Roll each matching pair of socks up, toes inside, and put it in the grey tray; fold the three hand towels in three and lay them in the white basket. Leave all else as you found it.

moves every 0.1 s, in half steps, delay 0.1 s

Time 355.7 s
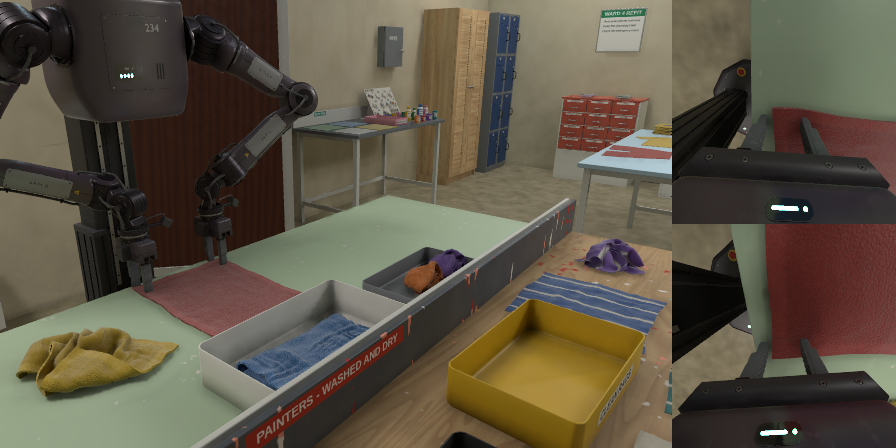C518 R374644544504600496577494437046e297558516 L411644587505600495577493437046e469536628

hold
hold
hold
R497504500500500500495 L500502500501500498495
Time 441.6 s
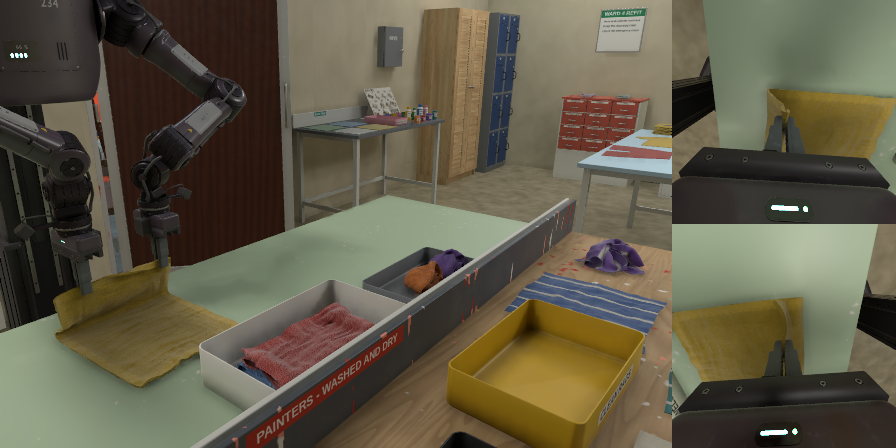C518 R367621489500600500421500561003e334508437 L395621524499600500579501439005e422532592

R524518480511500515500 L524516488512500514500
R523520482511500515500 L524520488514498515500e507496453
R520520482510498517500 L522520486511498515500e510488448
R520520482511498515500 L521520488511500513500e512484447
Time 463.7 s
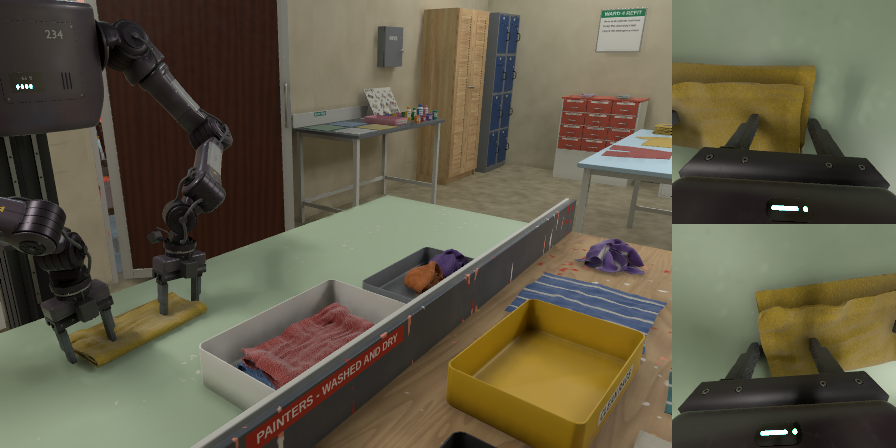C518 R375644472508599509563488577072e306546438 L406643514493599490563512577072e411557595

R503504507 L495504496
R504504508 L494504495
R501504506500500500495 L495504496500500500495
R503504507 L494504495
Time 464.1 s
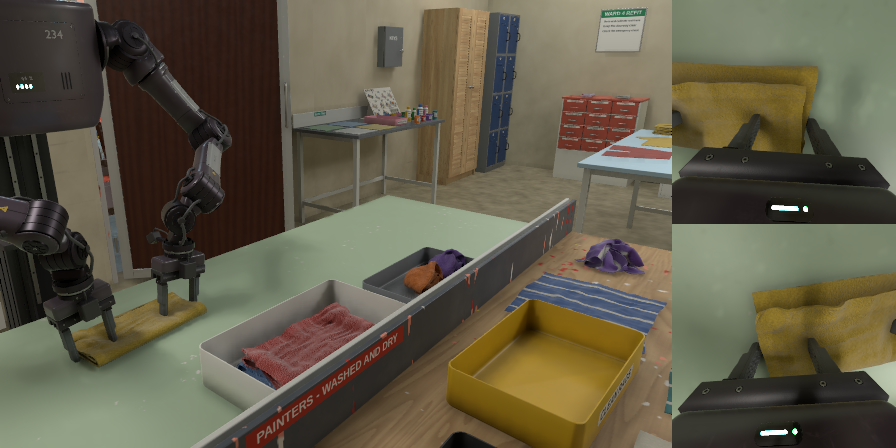C518 R375644473508599509563488577062e306546438 L405643513493599490563512577063e411558594

R501502506500500500495 L494504498500500500495
R503502507 L494504495
R502504504500500500495 L495504496500500500495
R501502506
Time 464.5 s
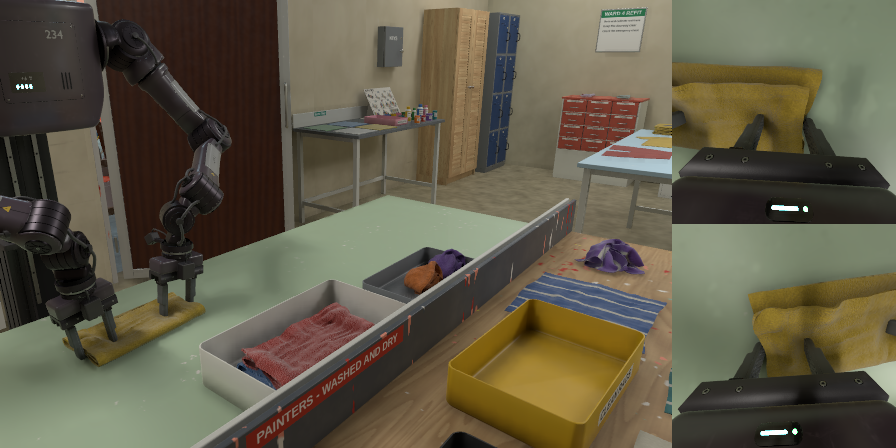C518 R376644474508599509562488577052e307546439 L404643512493599490563513577053e411558594

R501502506500500500495 L496504499502500501495
R501504506 L495504496
R502504504499500502495 L494504498501500498495
R501504506 L494504498
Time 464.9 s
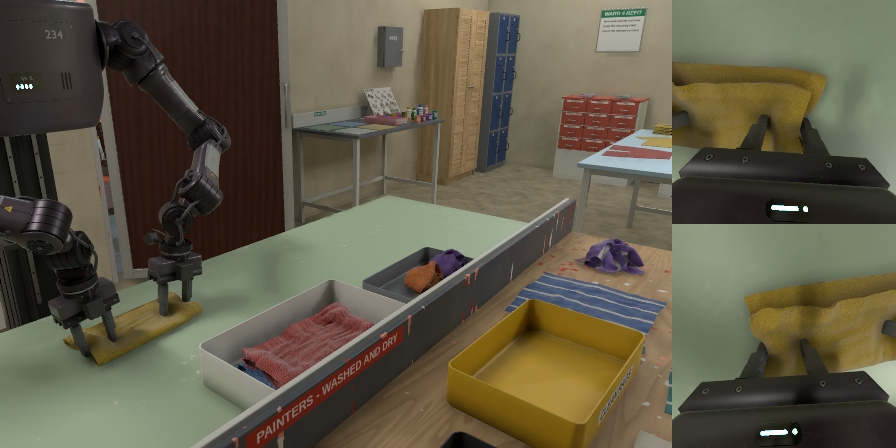C518 R377644475509599510562487577042e308547439 L403643511492599489563514577043e411558593

R499504504499502502495 L496504499501500498495
R501504506 L494504498
R499504504500500500495 L496506499503500500495
R501504506 L494506498
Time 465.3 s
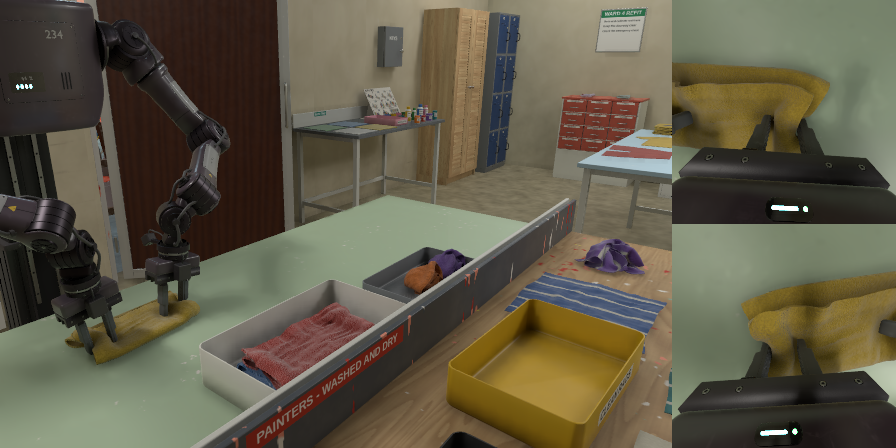C518 R378643476508599510563487577032e309547440 L402643510492599489563513577033e410559592

R499506504499500502495 L494506498501500498495
R501506506 L494506498
R499506502499500502495 L497506500502500501495
hold
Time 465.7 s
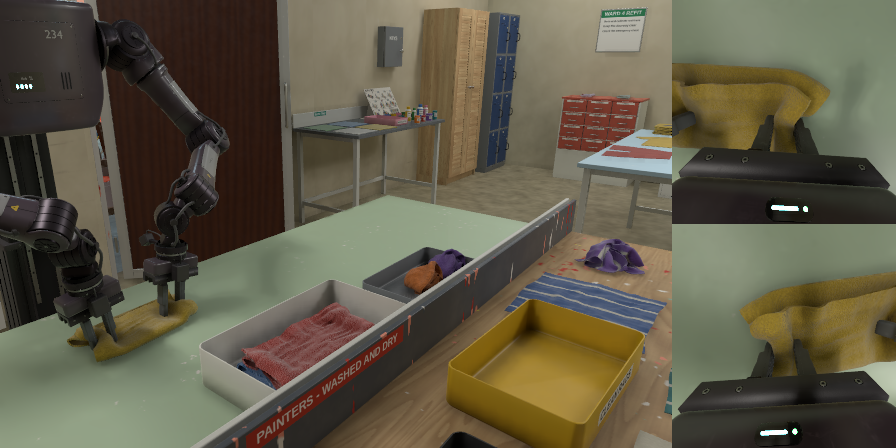C518 R379643477509599510563487577023e309547440 L402643509492599489563513577025e410559592

R496506499499500502495 L498506503503500500495
hold
R494506498499500502495 L499508504501500498495
hold
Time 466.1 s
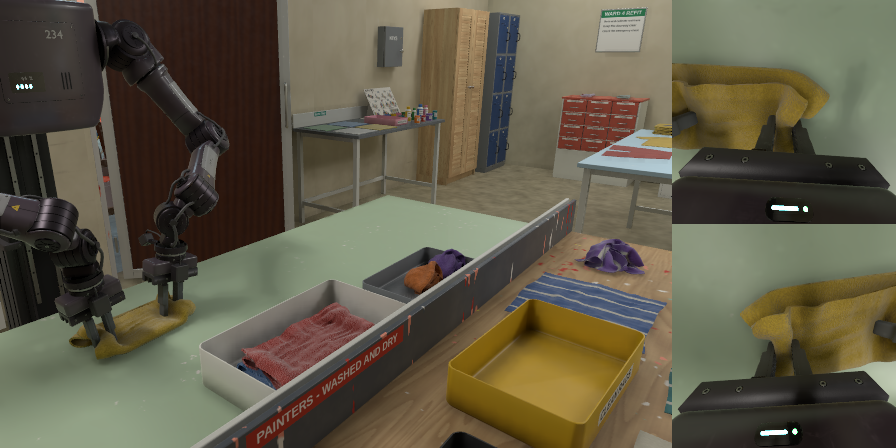C518 R379643477509599510563486577018e309547440 L401643509492599489563513576021e410559591

R495508496498500503495
L501508506
R495506496497500500495 L501508506503500500495
hold
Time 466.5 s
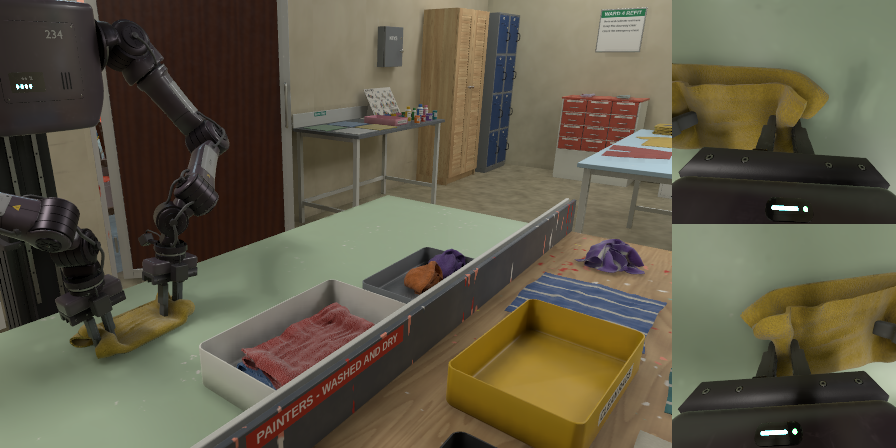C518 R379643477509599510562487577017e310547440 L401643509492599489563514576020e410559591

R494508495499502502504 L501508506503500500504
hold
hold
R492500497 L501500506
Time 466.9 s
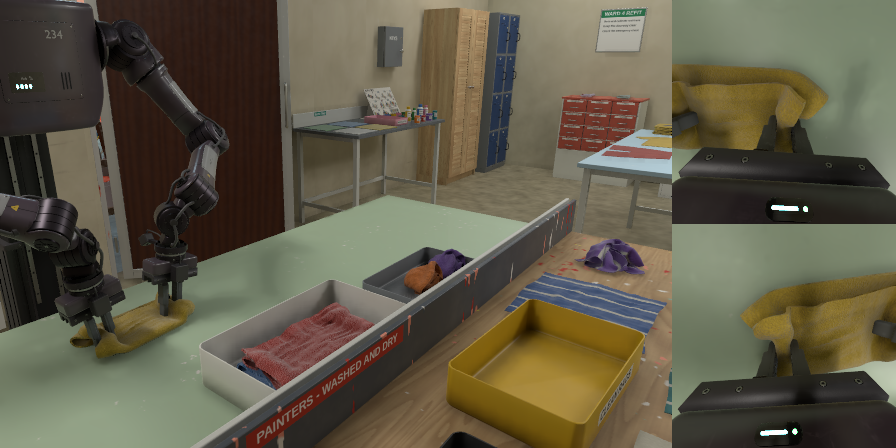C518 R379643478509599511563486577017e309547440 L401643509491599489563514576019e410559591

R492490497496500502500 L504492505
R494476498496500502500 L503478502502498497504
R494462501 L504464501
R494456501e508482489 L504456501502498497504
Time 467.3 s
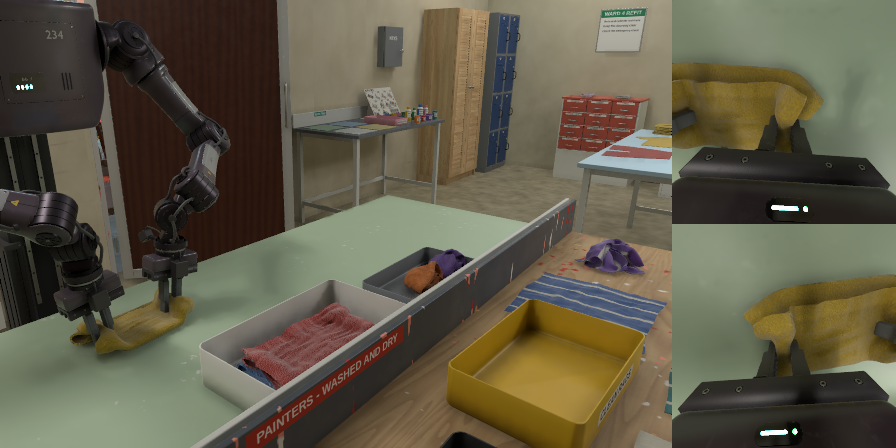C518 R379640477509599509563487577017e309547440 L402640509492599489563513577017e410559591

R496454499496502502500 L506454499502500497500e522484484
R497454498 L507454497502500497500e533474482
R500454497 L508454499e535472483
R500454497497500500500 L507452497500498497500e533470485
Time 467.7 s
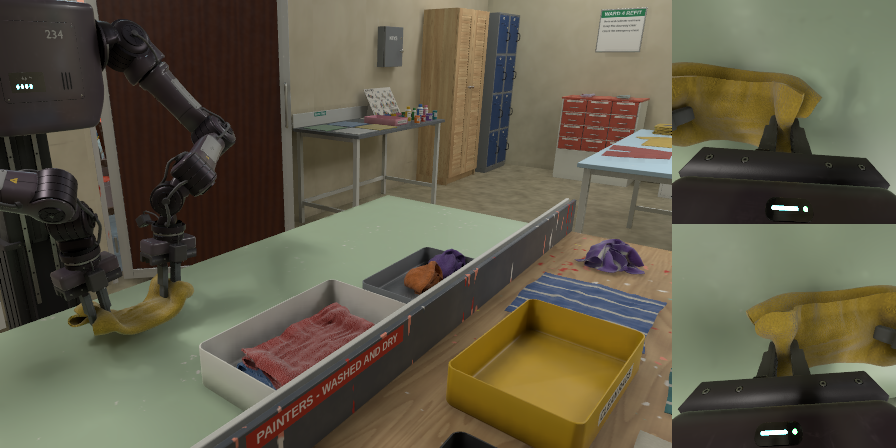C518 R378630478508599508563489577017e309543437 L403630508494599490563512577016e414556589

R500452497497500498500 L507452497499498494500e532470486
R501452496495500496500 L506454499e531468485
R504454495e511476488 L507454497498500496500e529466487
R507454493497500498500e519466484 L510454497498500496500e529466487
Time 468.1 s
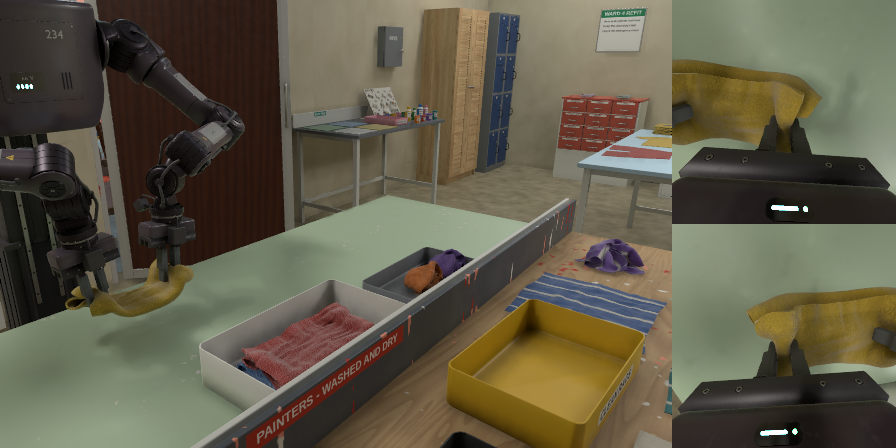C518 R379620477510599506563489577017e310540435 L404620507496599489563511577016e421550587

R507456493497502498500e518460481 L510454497498500496500e531462485
R507458493497502498500e520460482 L508458496e531460485
R506464495497500498500e518462486 L507462497500498497500e526462484
R504474495e514468491 L504472501500498497500e518470488
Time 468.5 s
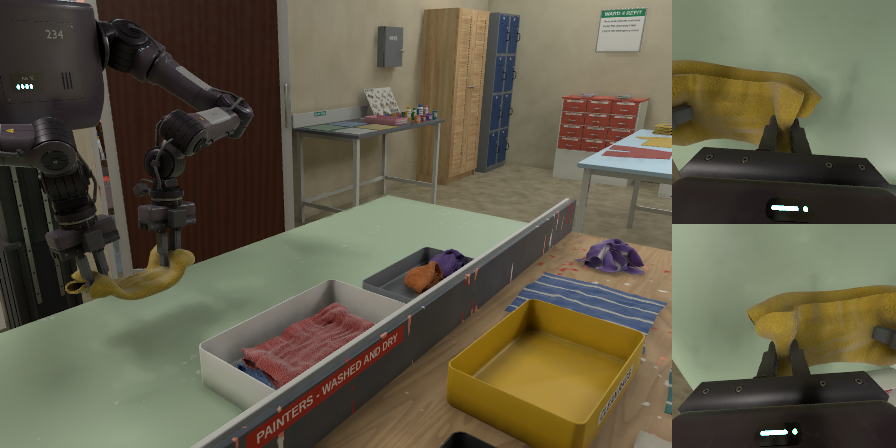C518 R381610475513599504563489576017e313532431 L406611505498599487563511577016e427542585

R500482497e510478493 L502482501e511480491
R498490499e507490497 L502490501
Re504498501
hold
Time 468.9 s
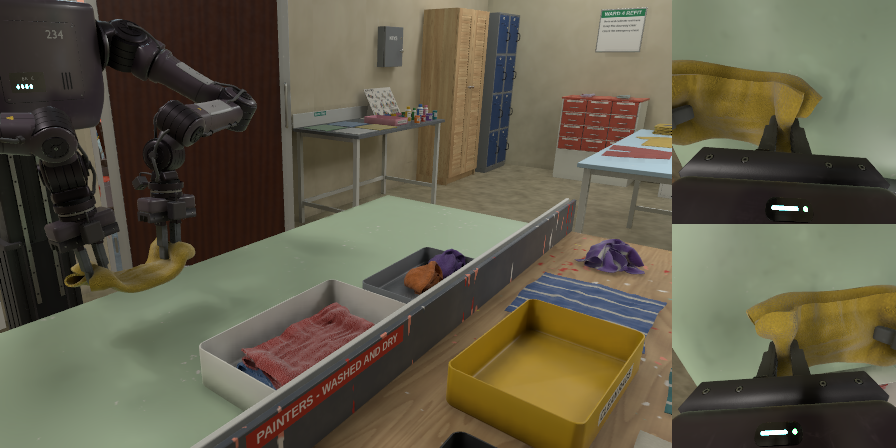C518 R382607475513599504563489577017e315527429 L406607505499599486563511577016e430537584

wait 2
B500501500
B503507500
B509520500
B516533500
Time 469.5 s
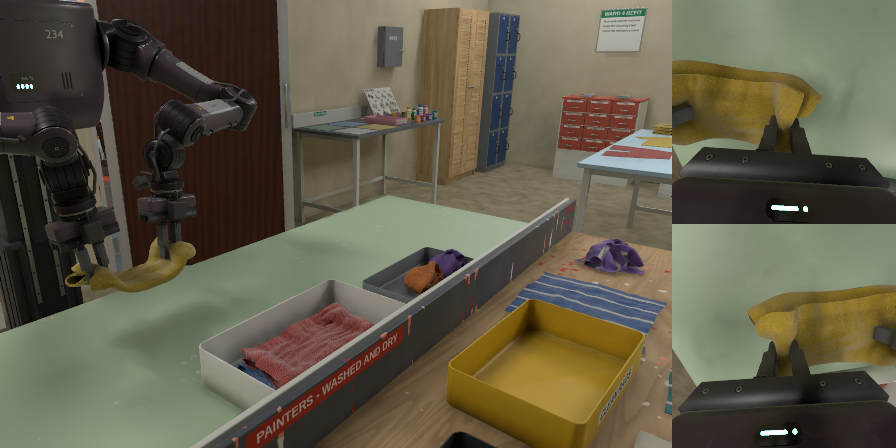C518 R382607475513599504563489577017e316527430 L407607505499599486563511577016e431537584

B521544501
B523551501
B524553501
B523549500
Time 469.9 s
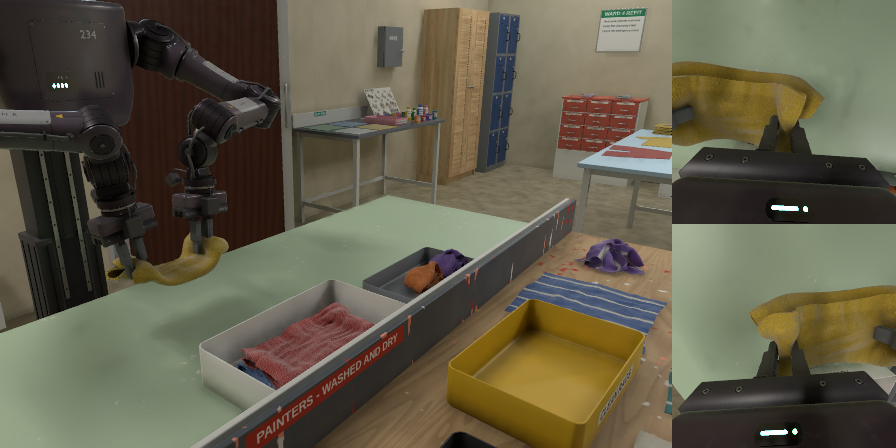C518 R401607484513599504563489577017e335527439 L426607514499599486563511577016e449537593

B520542500
B514532500
B508519501
hold
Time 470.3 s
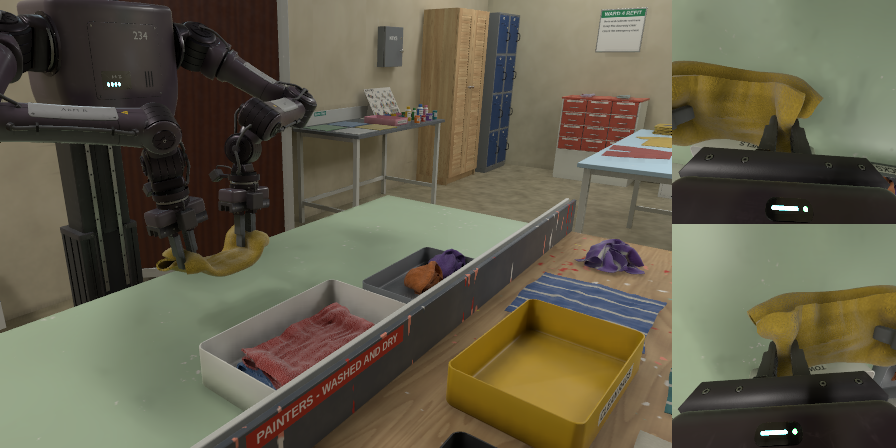C518 R421607494512599503563489577017e353527448 L445608524499599486563512577016e468537602

hold
hold
hold
hold
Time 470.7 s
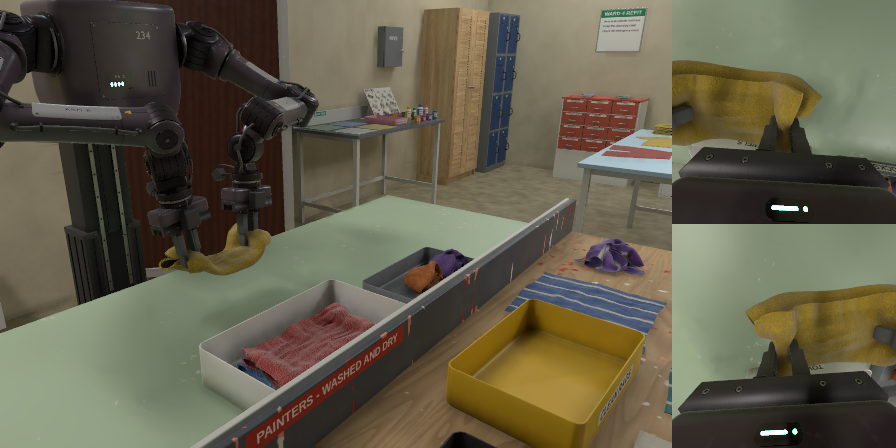C518 R421607494513599504563489577017e354527448 L445607524499599486563511577016e469537603

hold
hold
hold
hold
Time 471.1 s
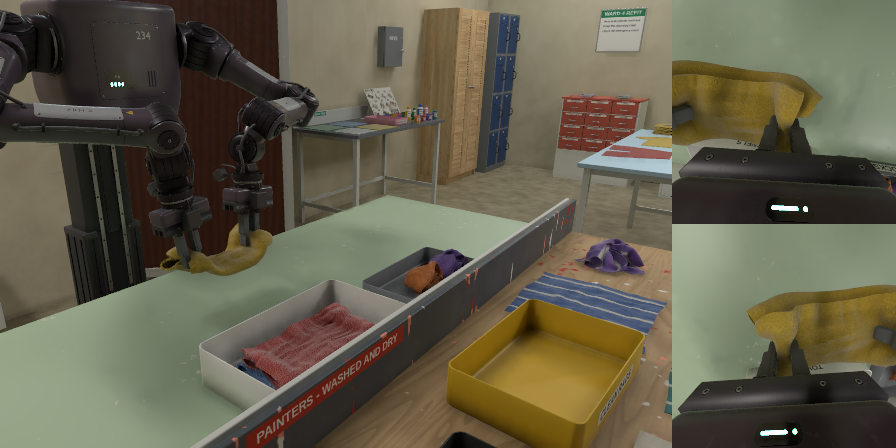C518 R422607494513599504563489577017e355527449 L446607525499599486563511577016e469537603

hold
R497498500 L497498500500500500500
hold
hold
